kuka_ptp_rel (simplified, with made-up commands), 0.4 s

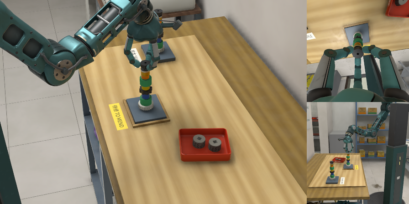R joints -87 29 84 13 -75 161, 88 519 196, 0 0 -100, 28 -96 0, 25, tips 0 -21 152, 18 11 152, -18 11 152. Torso joints 822. Base. Camera 878 -333 962, -52 59 -62, 75 67 0

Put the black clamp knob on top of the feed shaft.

PTP_REL {A1 -0.78, A2 -0.29, A3 0.57, A4 -3.89, A5 0.76, A6 5.98}
GRIP(32.1)
SET_thumb({thumb_x 0.0, thumb_y -13.0, thumb_z 4.3})
SET_index({index_x 13.9, index_y 8.8, index_z 5.5})
SET_middle({middle_x -14.5, middle_y 8.9, middle_z 5.6})
